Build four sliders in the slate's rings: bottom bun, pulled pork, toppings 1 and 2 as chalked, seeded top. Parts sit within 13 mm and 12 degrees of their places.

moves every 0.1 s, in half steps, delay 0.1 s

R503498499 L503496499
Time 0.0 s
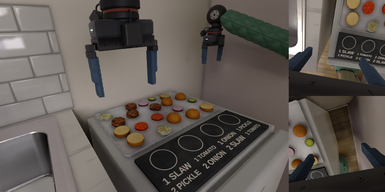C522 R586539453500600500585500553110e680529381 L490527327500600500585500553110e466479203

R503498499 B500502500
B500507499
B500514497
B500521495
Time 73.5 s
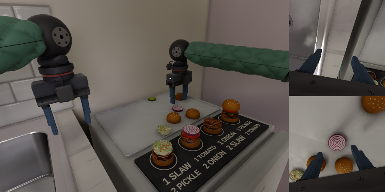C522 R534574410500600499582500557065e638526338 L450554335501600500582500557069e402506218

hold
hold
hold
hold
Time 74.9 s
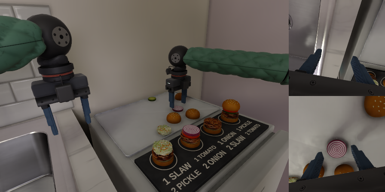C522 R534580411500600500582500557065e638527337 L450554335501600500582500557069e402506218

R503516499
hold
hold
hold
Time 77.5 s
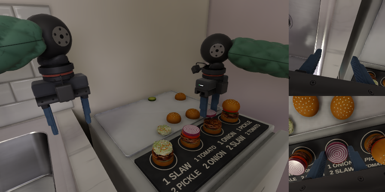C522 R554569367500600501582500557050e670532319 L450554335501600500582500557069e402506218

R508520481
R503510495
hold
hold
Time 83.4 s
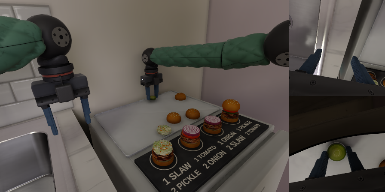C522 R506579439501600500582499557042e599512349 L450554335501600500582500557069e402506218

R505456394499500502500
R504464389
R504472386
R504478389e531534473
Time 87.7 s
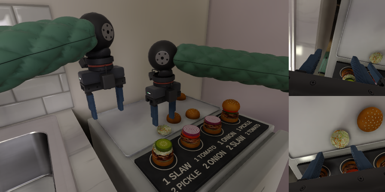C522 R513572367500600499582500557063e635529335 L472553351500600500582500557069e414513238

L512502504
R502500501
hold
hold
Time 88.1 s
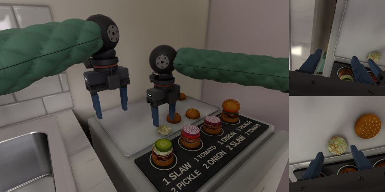C522 R513574369500600500582500557063e635529335 L473554351500600500582500557069e415513239

hold
hold
R499496497
hold
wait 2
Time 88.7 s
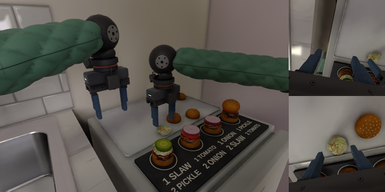C522 R513574368500600500582500557063e635529335 L473554351500600500582500557069e415513239

R503514499
R503530499
R503538499
R502534501
R502526501
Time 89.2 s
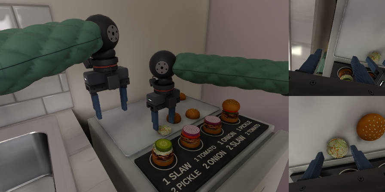C522 R513580369500600500582500557063e635531333 L473554351500600500582500557069e415513239

R503516499
R503506499
R503500499
hold
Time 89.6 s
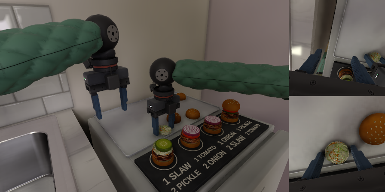C522 R513584369500600500582500557063e635531333 L473554351500600500582500557069e415513239

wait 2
R503498499502500501489
hold
R501498498500500500500
R501496498
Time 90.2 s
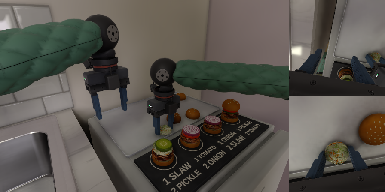C522 R513584369500600500582500557052e635531332 L473554351500600500582500557069e415513239

hold
hold
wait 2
R514474497
R529452496
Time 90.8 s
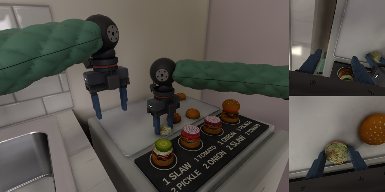C522 R514582369500600500582500557052e635531333 L473554351500600500582500557069e415513239

R558438494e547480516
R583442489e571476510
R604448490
R613458488
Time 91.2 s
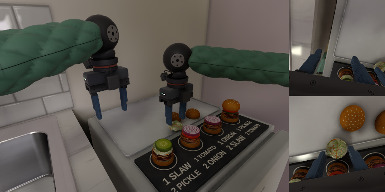C522 R529570367500600501582500557052e651527334 L473554351500600500582500557069e415513239

R613472488
R604480490
R587496490
R566508492
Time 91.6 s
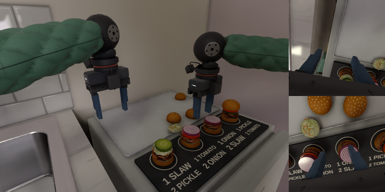C522 R550567365499600500582500557052e671522330 L473554351500600500582500557069e415513239

R536518493
R517518497
R502512497
R499504497
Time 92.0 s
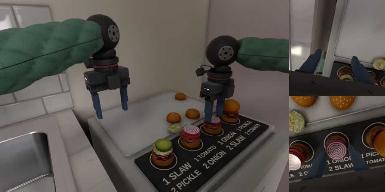C522 R555571365500600500582500557052e676521328 L473554351500600500582500557069e415513240

hold
hold
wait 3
R497496498
hold
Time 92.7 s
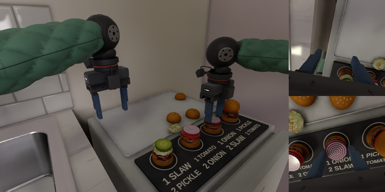C522 R555571365500600500582500557052e676521328 L473554351500600500582500557069e415513240

hold
hold
R488484499497500498511
R473472501495500497500
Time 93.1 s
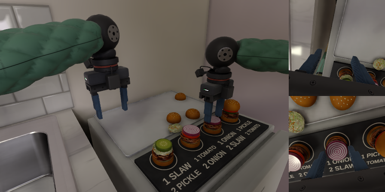C522 R554570365500600499582500557052e675521328 L473554351500600500582500557069e415513240

R446472504493500495500
R425482507493500493500
R410494511493500493500
R406502513492500494500
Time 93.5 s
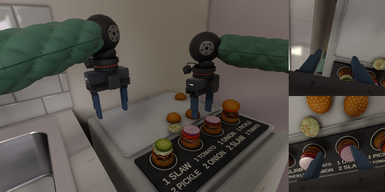C522 R540566367504600494582500557063e659524334 L473554351500600500582500557069e415513240

R411512509492500494500
R425518507493500495500
R449524504493500495500
R470526501493502495500
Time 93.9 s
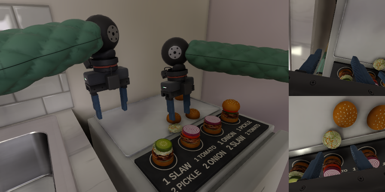C522 R525570369508599488582500557063e641526337 L473554351500600500582500557069e415513240

R490516500
R498504499
hold
hold
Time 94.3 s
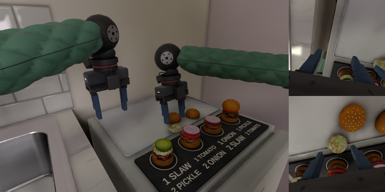C522 R523573369510599487583500556063e638527336 L473554351500600500582500557069e415513239

hold
hold
hold
R503498499
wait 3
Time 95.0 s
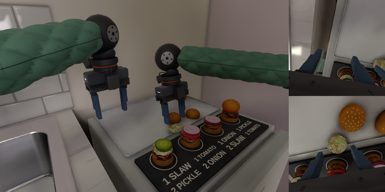C522 R523573369509599487583500556063e638527336 L473554351500600500582500557069e415513239

R503512499e492498504
R503528499
R504536501
R503532499
R503524499
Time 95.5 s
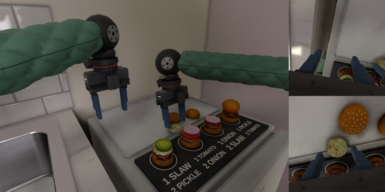C522 R524579369509599487583500556063e638528335 L473554351500600500582500557069e415513239

R502516497
hold
hold
R503498499
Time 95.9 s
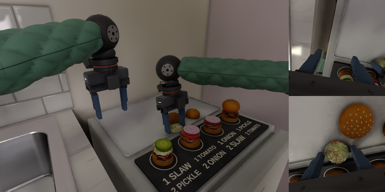C522 R524582369509599487583500556063e638529335 L473554351500600500582500557069e415513239

hold
hold
hold
R501498498500500500486
hold
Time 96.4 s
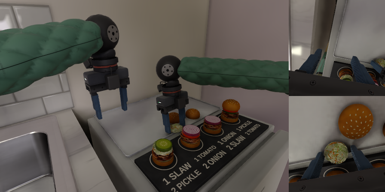C522 R524582369509599487583500556057e638529335 L473554351500600500582500557069e415513239

hold
hold
hold
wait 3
R509478497
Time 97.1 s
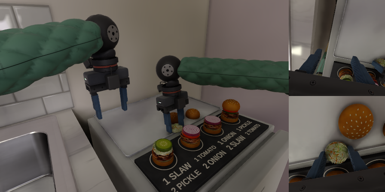C522 R524582369509599487583500556050e638529335 L473554351500600500582500557069e415513239

R523458494
R547442491503498502500
R568440489508498506500
R584442488509500508500
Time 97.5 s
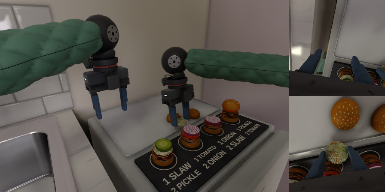C522 R532573368508599490582499557050e649526335 L473554351500600500582500557069e415513239

R588448485509500508500
R587464487508500506500
R580480487508500506500
R560502490508500506500
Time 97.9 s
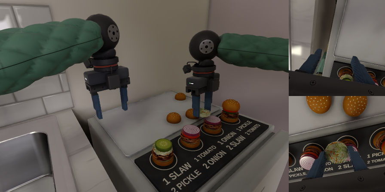C522 R549565366502600496582500557050e668522331 L473554351500600500582500557069e415513239

R541520494508500506500
R518526495
R507520497e501500498
R499510497e492500504
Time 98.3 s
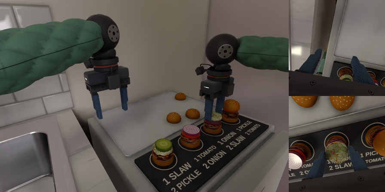C522 R555570365500600499582500557050e676521328 L473554351500600500582500557069e415513240

hold
R499498497502500501500
hold
hold
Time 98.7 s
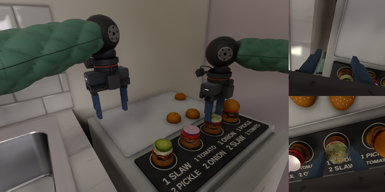C522 R555570365499600500582500557050e676521328 L473554351500600500582500557069e415513240

hold
hold
R497498498
hold
hold
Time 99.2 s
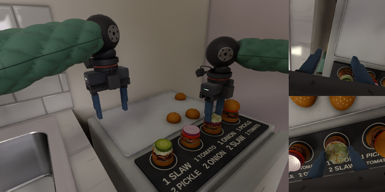C522 R555570365500600500582500557050e676521328 L473554351500600500582500557069e415513240

hold
R499496497500500500519
hold
hold
R499498497
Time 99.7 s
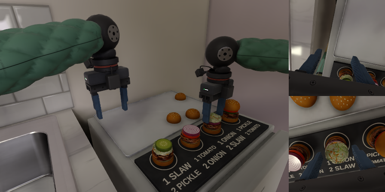C522 R555570365500600500582500557069e676521328 L473554351500600500582500557069e415513240

R498488499
R499468502
R492460522
R486468551
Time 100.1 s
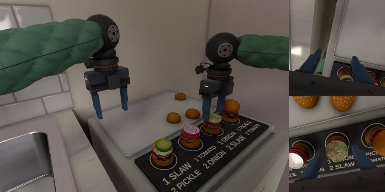C522 R554566367499600500582500557069e675520330 L473554351500600500582500557069e415513240

R478488577
R473508588
R475524585
R477532579
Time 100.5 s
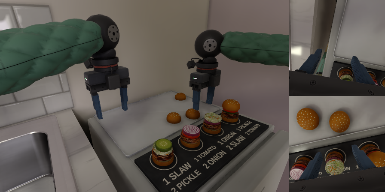C522 R549567384500600499582501557069e666519336 L473554352500600500582500557069e415513240

R483534559
R487530540
R494520523
R499508509
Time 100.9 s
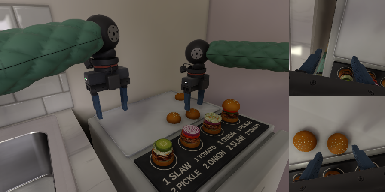C522 R546574394500600499582501557069e660520337 L473554351500600500582500557069e415513239

hold
hold
hold
R499512497
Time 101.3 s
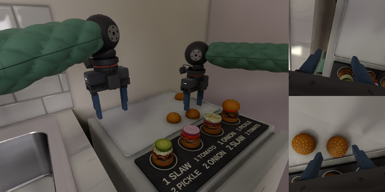C522 R546574394500600500582500557069e660520337 L473554351500600500582500557069e415513239

R499528497
R499536497
R501532498
R501524498
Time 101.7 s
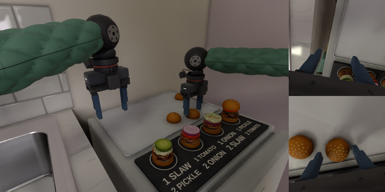C522 R546581394500600500582500557069e659522336 L473554351500600500582500557069e415513239

R501514498
R501506498
L499498497
hold
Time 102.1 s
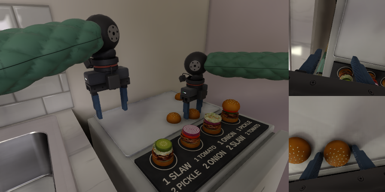C522 R547583394500600500582500557069e659522335 L473554351500600500582500557069e415513239

hold
R499496497501500498484
hold
R499496497500500500500
R501498498
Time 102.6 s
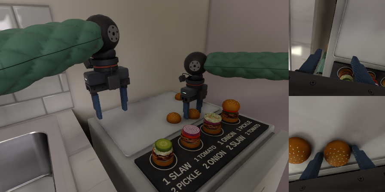C522 R546583394500600500582500557058e659522335 L473554351500600500582500557069e415513239

hold
hold
hold
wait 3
R498478489
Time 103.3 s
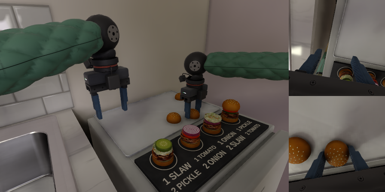C522 R547583394500600500582500557054e659522335 L473554351500600500582500557069e415513239

R493458478e495490511
R494464481500498500500
R496482488
R499496494
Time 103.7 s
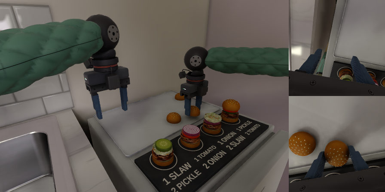C522 R546578391500600500582500557054e660521336 L473554351500600500582500557069e415513239

hold
hold
R493484475
R485472451500498500500
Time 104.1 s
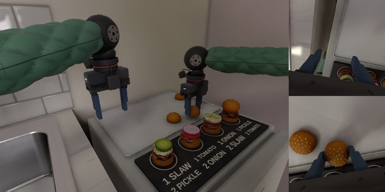C522 R545577390500600500582500558054e660521336 L473554351500600500582500557069e415513239

R476460422500488500500
R470452406500476500500
R465450396500470500500
R465456396500470500500
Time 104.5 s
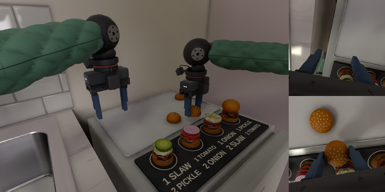C522 R539569372500600500573500568054e660522335 L473554351500600500582500557069e415513239

R467464397500470500500
R468474402498470499500
R474494419498470499500
R480512440500472500500
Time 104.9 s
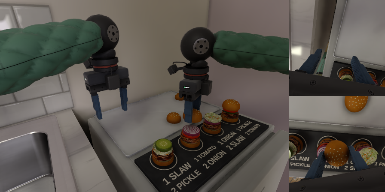C522 R533564353500600500557500582054e657523335 L473554351500600500582500557069e415513239

R491522464500482500500
R497520486
R501514496
hold
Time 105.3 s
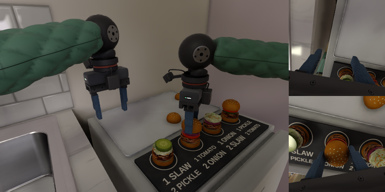C522 R531568349500600500550500586054e656525334 L473554351500600500582500557069e415513239

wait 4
R503498499
hold
hold
hold
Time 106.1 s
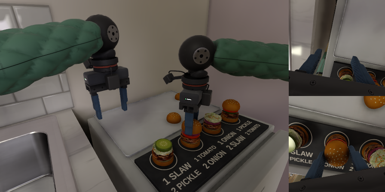C522 R532568349500600500550500586054e656525334 L473554351500600500582500557069e415513239

R502496497500498500516
hold
R501496498500500500500
hold
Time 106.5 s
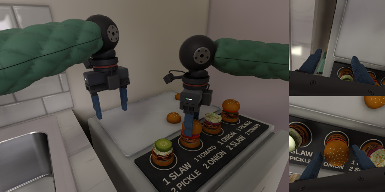C522 R532568349500600500550500587070e657525334 L473554351500600500582500557069e415513239

R501486498500498500500 L506498502
R501464498500494500500 L514500507
R501436503500492500500 L524502514
R502412508500490500500 L534506518
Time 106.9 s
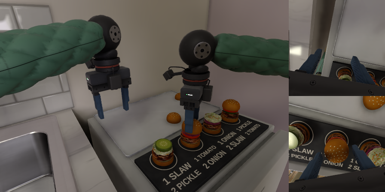C522 R532562349500600500547500588070e656523336 L475555353500600500582500557069e417514242

R505404525500490500500e488458543 L543508525
R507410549500490500500e496434558 L550510530
R512430574500490500500e504420564 L552510534
R514452595500490500500e505432552 L554512535
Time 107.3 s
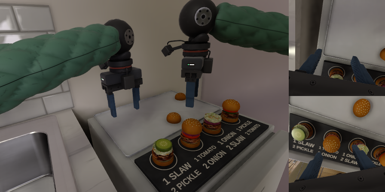C522 R533545359500600500541500591070e657511346 L485557359500600500582500557069e424516249

R516476601500490500500e502454533 L554512535
R515494605500490500500 L555510533
R515508605500490500500 L552510534
R514518602500490500500 L550512532
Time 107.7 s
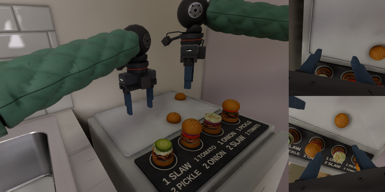C522 R536543381500600499534500594070e658502351 L496560367500600500582500557069e432519258

R514524600502490501500 L550514532
R513528601502490501500 L552514534
R513534601503490499500 L552514534
R512538598503490499500 L552514534e549498549
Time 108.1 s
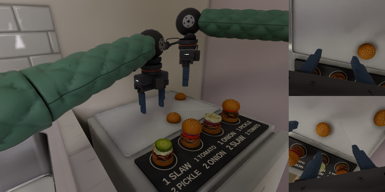C522 R539549402500600499527501596070e656500354 L506564374500600500582500557069e442520266

R512540596502490501500 L550516532
R510542594500490500500 L549516531
R510546594501490498500 L550518530
R511550593503490499500e438508508 L547518530
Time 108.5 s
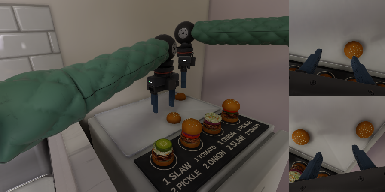C522 R542559422500600499520501598070e650498356 L517568382500600500582500557069e451520273

R511552586502490501500 L539518527
R510554580502490501500 L534518521
R506548565503490499500 L527518514
R505540545503490499500 L516516509
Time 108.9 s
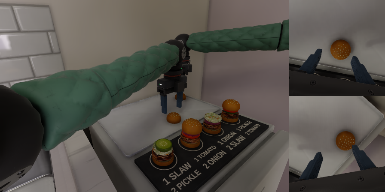C522 R544570440500600499513501599070e641499358 L524572387500600500582500557069e458521278

R501528523503492499500 L508510503
L501504498
hold
R498496496
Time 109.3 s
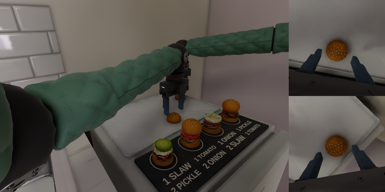C522 R544574443500600500509500600070e638500358 L525574388500600500582500557069e460521278

hold
hold
hold
R496496495 L497496498
hold
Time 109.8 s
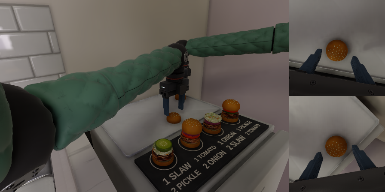C522 R544574443500600500509500600070e638500358 L525574388500600500582500557069e460521278

hold
hold
R499512497 L498512496
R499526497 L498526496
R499536497 L499536494
